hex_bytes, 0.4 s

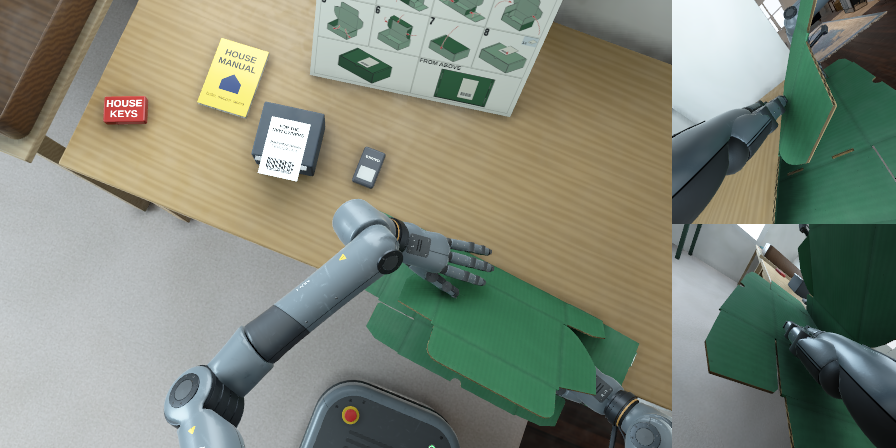R 421 1164 -106, -20 96 17, -67 -26 69, 28, tips 58 103 74, 33 142 98, 6 153 100, -22 144 97. L 173 1063 97, 20 98 -3, -96 21 21, 30, tips 62 -102 74, 33 -143 96, 6 -153 101, -22 -144 97. Base. Camera 1888, 0 99 16, 100 0 0

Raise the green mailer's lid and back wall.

8078137DB800800800DC68008008008008008008007FA80C8007F68123D67D47908676BA6E3B08800800800800800800800800800800800800800800800
